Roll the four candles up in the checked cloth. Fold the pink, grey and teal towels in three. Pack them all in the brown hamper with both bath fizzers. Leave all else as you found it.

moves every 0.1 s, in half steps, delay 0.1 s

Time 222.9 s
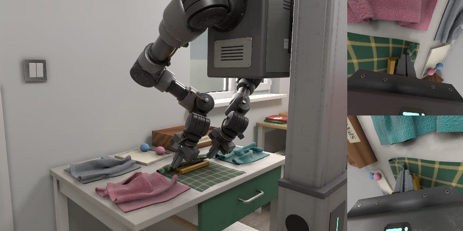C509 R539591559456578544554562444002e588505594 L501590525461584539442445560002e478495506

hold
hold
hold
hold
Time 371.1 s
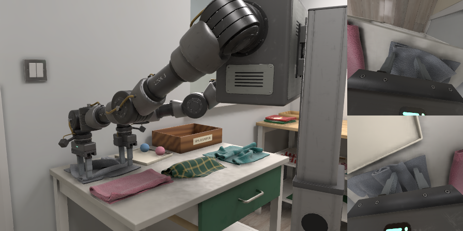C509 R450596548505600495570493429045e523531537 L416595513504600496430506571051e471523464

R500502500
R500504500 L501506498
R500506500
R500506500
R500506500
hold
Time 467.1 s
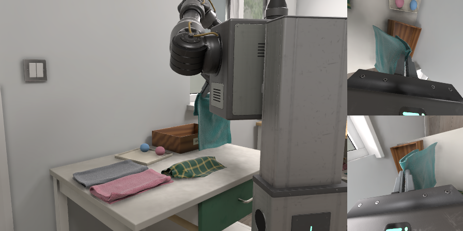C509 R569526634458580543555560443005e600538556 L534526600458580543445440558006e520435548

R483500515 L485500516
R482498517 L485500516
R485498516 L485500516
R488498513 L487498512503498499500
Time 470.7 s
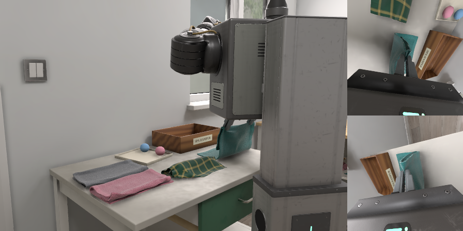C509 R594562609468584543559553439005e617568528 L559562575469590532438456565006e537458555

hold
hold
hold
hold
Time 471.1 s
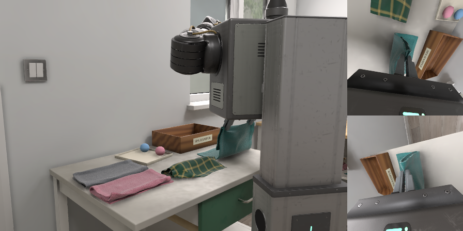C509 R594562609468584543559553439005e617568528 L559562575469590532438456565006e537458555

hold
hold
hold
hold
hold
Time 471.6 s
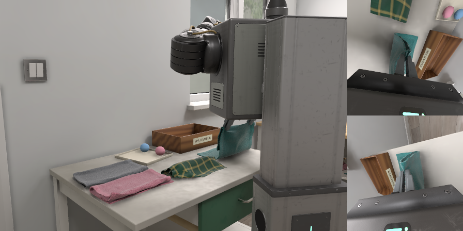C509 R594562609468584543559553439005e617568528 L559562575469590532438456565006e537458555

hold
hold
hold
hold
hold
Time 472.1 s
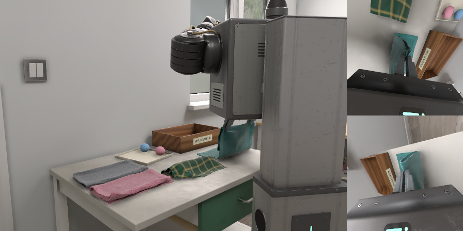C509 R594562609468584543559553439005e617568528 L559562575469590532438456565006e537458555

hold
hold
hold
hold
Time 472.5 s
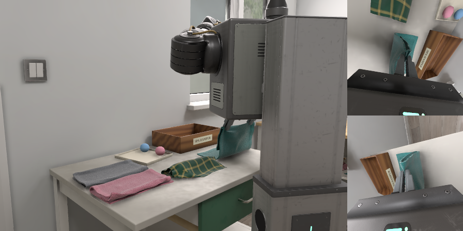C509 R594562609468584543559553439005e617568528 L559562575469590532438456565006e537458555

hold
hold
hold
hold
hold
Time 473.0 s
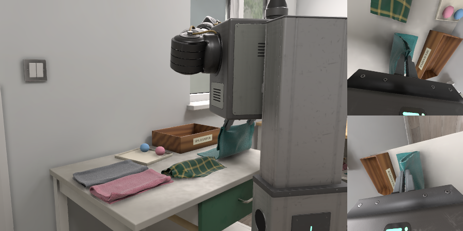C509 R594562609468584543559553439005e617568528 L559562575469590532438456565006e537458555

hold
R501502496499500497500 L504504495498500499500
R505508493 L508508490
R509516489497502497500 L512516486497498497500
R512520487495502496500 L515522484496498494500
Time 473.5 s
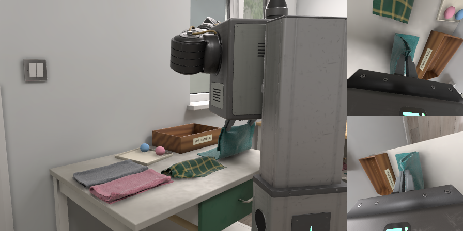C509 R594564608469585542560552439005e618568527 L560563574469590531438457565006e537459555

R512526486495500496500 L515528484496500494500
R512530487495500496500 L512530487495500496500e491540511
R508528490493500495500 L506528490493500495500e481540514
R503522499492500493500 L501522498492500493500
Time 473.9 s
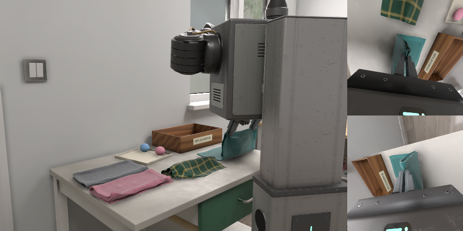C509 R597569605472587540561548437005e620570524 L563569571473592528436461566006e537464556

R492516510490500492500 L489516511491500490500
R482512519489498491500 L481512520489500489500
R474510526487498490500 L474510526489500489500
R472512527487500490500 L472512527487500488500
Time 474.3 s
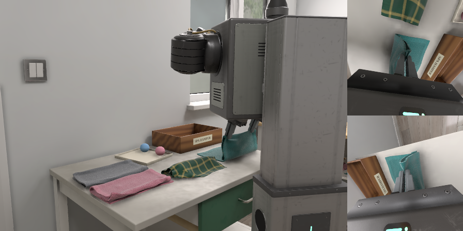C509 R595572607477592533564540434005e621569528 L560572573479595522434470568006e530468559

R474514528486500488500 L472516527487500488500
R474516526484498487500 L474516526490500487500
R474518526484498487500 L474518526490500487500
R472520526486500488500 L472520527487500488500
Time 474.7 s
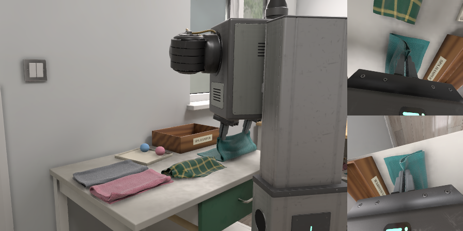C509 R589576613485596522567527431005e620564537 L555576579487598514432481570006e517471561

R474520526486500488500 L472522527487500488500
R474520526487500490500 L474522526489500489500
R474522526489500491500 L477524525489500489500
R475524524489500491500 L475524524489500489500
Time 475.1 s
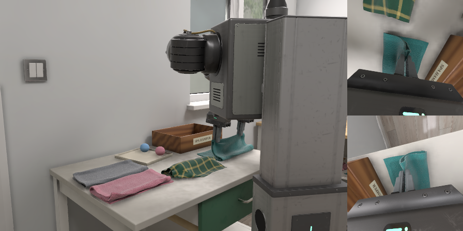C509 R584580619492599512569514429005e617557546 L549580585494600506431492572006e508475561

R477522525490500492500 L476524523489500489500
R477522525491500494500 L475522524491500490500e481514499
R478522523491500494500 L478522523492500493500e489514500
R476520523493500497500 L478522523492500493500
